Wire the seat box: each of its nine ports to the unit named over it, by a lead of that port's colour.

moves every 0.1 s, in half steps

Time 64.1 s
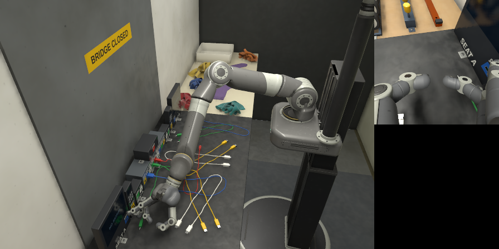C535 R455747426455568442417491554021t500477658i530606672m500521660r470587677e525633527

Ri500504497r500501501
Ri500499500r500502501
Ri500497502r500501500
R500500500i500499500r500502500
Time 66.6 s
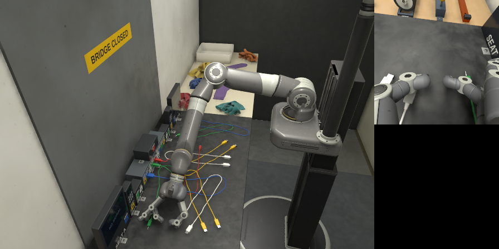C535 R468753432474568431404490527021t500477658i530601675m500521660r470591678e524642544

R525500501
R516500502
R507500502
R503500500
hold
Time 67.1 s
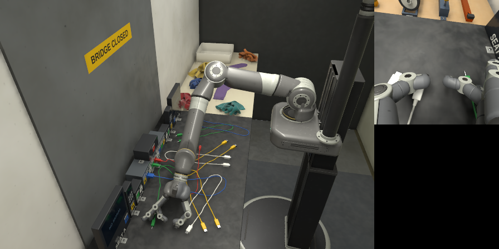C535 R471753432474568432404490527021t500477658i530601675m500521660r470591678e524641545

hold
hold
R510500502
R521500502
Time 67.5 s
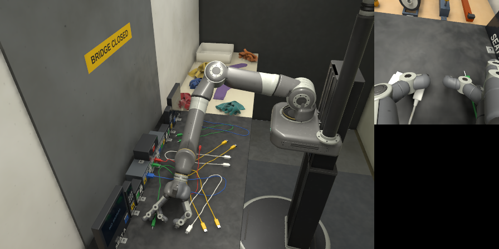C535 R472753432474568431404490527021t500477658i530601675m500521660r470591678e525641545

R531498501
R538498502
R541500503
R538500502
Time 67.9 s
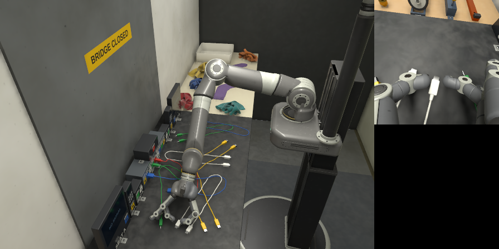C535 R478753433474568432404490527021t500477658i530601675m500521660r470591678e525639548

R530500499
R520500501
R510500502
hold
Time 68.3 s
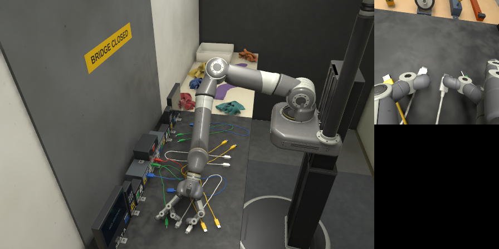C535 R484753433474568431404490527021t500477658i530601675m500521660r470591678e526639549

hold
hold
R496492501500496500500i500518487r500526485
R493484504500494500500r500533480
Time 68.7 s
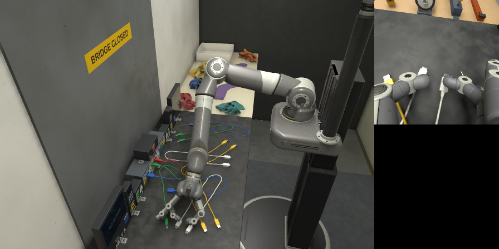C535 R484752433475568431404490526021t500477658i530603673m500521660r470595676e526638549

R486480508500490500500
R476482512500484500500r500514489
R463486516500482500500
R454492519499480499500i500506495
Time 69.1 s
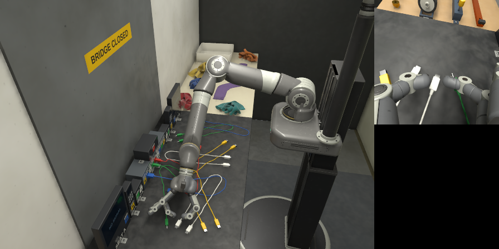C535 R479749435482568429402490515021t500477658i530614666m500521660r470622659e526638551

R450500520499480499500r500504496
R450508523500480500500
R460514519500482500500i500505496
R470516515500484500500i500505496r500503497
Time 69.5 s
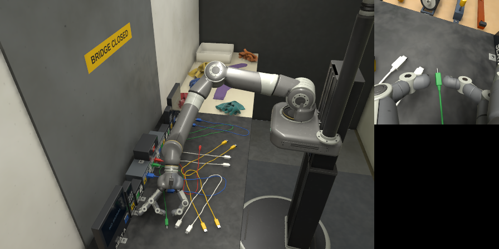C535 R469749439492568427400490502021t500477658i530615665m500521660r470621660e525645552

R483516508500488500500i500505496r500503497
R490514504500492500500i500505496
Ri500505496
Ri500505495r500503497
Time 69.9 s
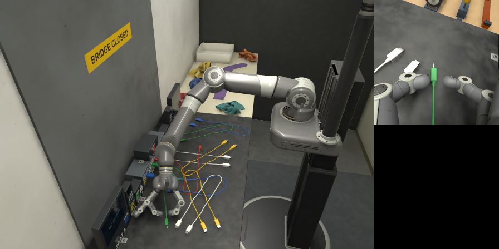C535 R466753441499568427401491493021t500477658i530621661m500521660r470621661e524650550

Ri500504496
Ri500504496
R500502500i500503497r500503497
R500512500500498500500
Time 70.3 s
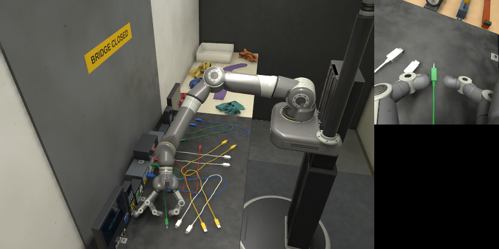C535 R466753441498568427401491494021t500477658i530621661m500521660r470619662e524650550

R501522499500494500500r500503497
R501524499i500503497r500503497
R500522500i500503497r500506494
R501516501
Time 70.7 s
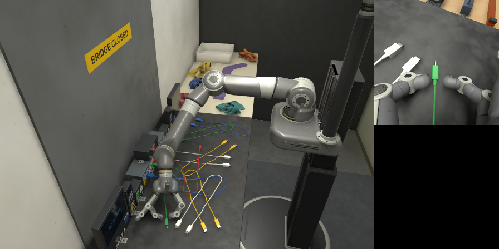C535 R466758440500568427401490491021t500477658i530618662m500521660r470618662e523654549

R500512500i500506494r500507494
R499510501r500507494
Rr500506494
Rr500504496
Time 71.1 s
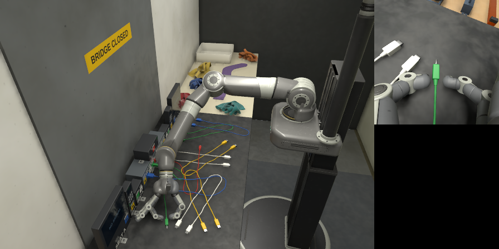C535 R466759440499568427401489491021t500477658i530619662m500521660r470625657e523655549

Rr500500499
Rt500504500m500496500r500501498
Rt500505500m500495500r500501499
R500500500m500495500r500501499
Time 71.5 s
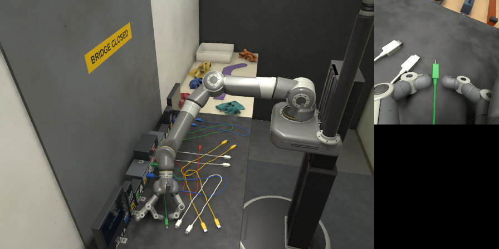C535 R466759441499568427401489491014t500480658i530619662m500517660r470624658e523655549

Rt500504500m500495500
Rt500503500m500495500
Rt500503500m500495500
Rt500504500m500495500
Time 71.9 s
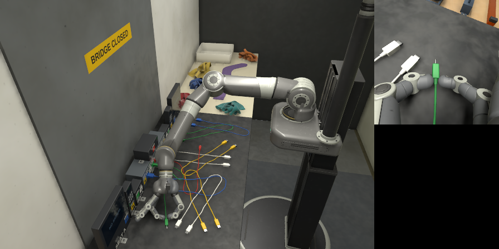C535 R466759441499568427401489491007t500483658i530619662m500513660r470624658e523655549

Rt500502498i500505495m500495497r500501499
Ri500504497r500499501
Rt500504497i500503497m500493496
Ri500502498r500498502
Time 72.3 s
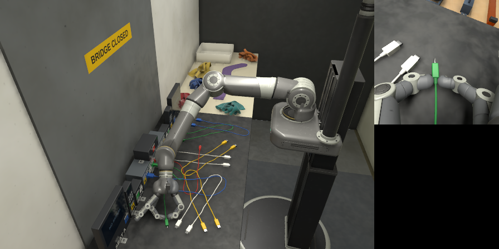C535 R466759440499568427401489491006t500483658i530621660m500512660r470624658e523655549

Rt500505498m500493497r500497503
Rt500506497i500496503m500492496
hold
Rt500506497i500495504m500490495r500496504
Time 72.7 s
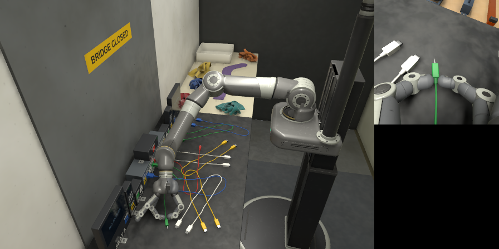C535 R466759440499568427401489491006t500483658i530618663m500512660r470624658e523655549

hold
Rt500507496i500497502m500489494r500495504
hold
Rt500509496i500498502m500487493r500496503
hold
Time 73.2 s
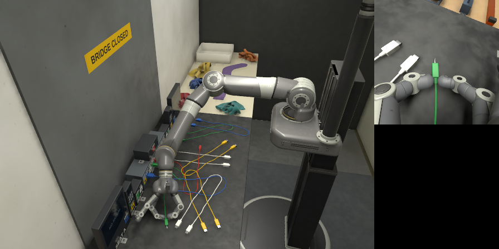C535 R465758441499568427401488491006t500483658i530615665m500512660r470621660e523655549

R504502499t500510495i500498501m500486492r500497503
R509490497t500510494i500499500m500485491
R511474497500502494500
R514454498504514496500i500499501m500483490r500498501
